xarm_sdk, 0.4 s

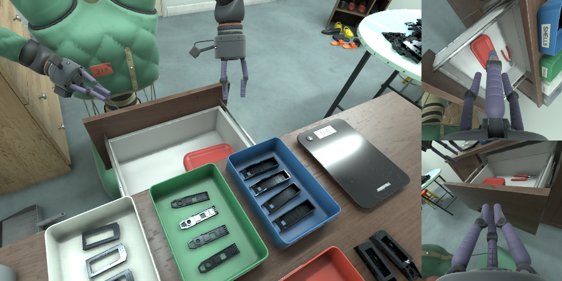R 326 -65 207, 74 62 -27, 67 -73 16, 11. L 517 244 264, 50 -13 -86, 86 -1 50, 50. Camera 923 -67 672, -53 34 -77, 46 88 7
right.set_servo_cartesian([326.3, -65.2, 206.7, 149.3, -71.9, 71.8])
right.set_gripper_position(90)
left.set_servo_cartesian([517.4, 244.4, 264.1, 149.5, 6.3, 85.8])
left.set_gripper_position(413)

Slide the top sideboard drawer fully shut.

right.set_servo_cartesian([321.9, 1.6, 164.1, 144.1, -61.2, 84.0])
right.set_gripper_position(0)
left.set_servo_cartesian([473.3, 315.1, 279.7, 138.3, 16.6, 78.5])
